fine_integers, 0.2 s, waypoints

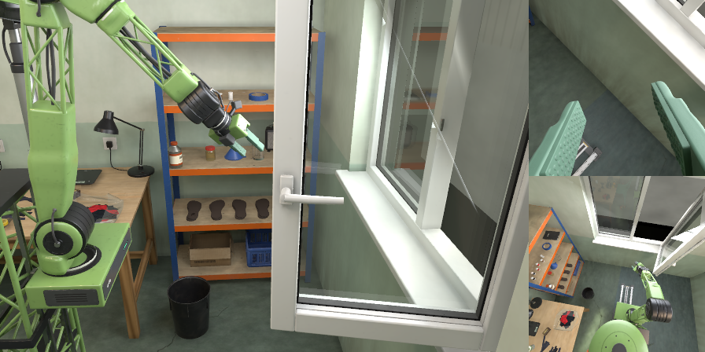R 617 113 508, 61 35 -71, 77 -50 41, 61. Base. Camera 588 -1137 974, 5 91 -40, 100 -5 1
61707,11348,50798,24117,15586,11788,6074,0,0,0

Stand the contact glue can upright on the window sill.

61770,11372,50809,24098,15676,11825,6074,8434,293,3488
